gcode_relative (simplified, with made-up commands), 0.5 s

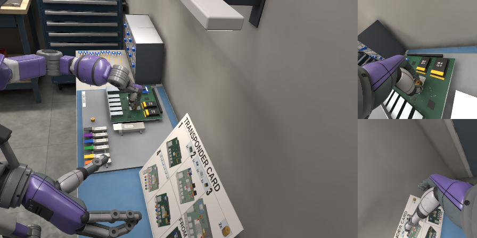R 421 -356 414, 86 43 -27, 35 -89 -30, 96, tips 15 -12 123, 21 106 124, 4 106 125, -13 107 122. L 568 367 56, 0 0 -100, -65 -76 0, 6, tips 15 -32 124, 16 -62 125, 6 -44 74, -10 -40 66. Base. Camera 397 -669 815, 28 74 -61, 96 -26 11

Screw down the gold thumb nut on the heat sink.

T2 G91 G1 X0.2 Y-0.3 Z-0.4 A-0.3 B-0.1 C-33.6 S0.0
T2 M100 (thumb) 6.3 -43.9 -28.5
T2 M100 (index) 9.2 41.3 -30.6
T2 M100 (middle) -0.2 -0.1 -3.8
T2 M100 (ring) 0.0 0.2 -4.5
